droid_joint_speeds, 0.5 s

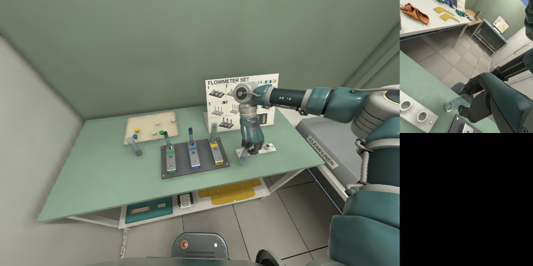R joints 100 41 -113 93 -64 105 33, 449 -204 1011, 0 0 -100, -96 -28 0, 25, tips 15 25 124, 24 64 125, 7 65 125, -9 41 57, -22 41 52. Torso joints 759. Base. Camera 131 -4 1476, 64 1 -77, 2 -100 0

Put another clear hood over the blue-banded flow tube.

[0.47, -0.63, -0.24, -0.10, 0.14, 0.08, -0.70, 0.89, 0.000, 0.000, 0.000, 0.000, 0.000, 0.000, -0.001, -0.004, 0.000, -0.001, 0.005, -0.002, 0.000, 0.000, 0.000, -0.006, 0.000, 0.000, 0.000]
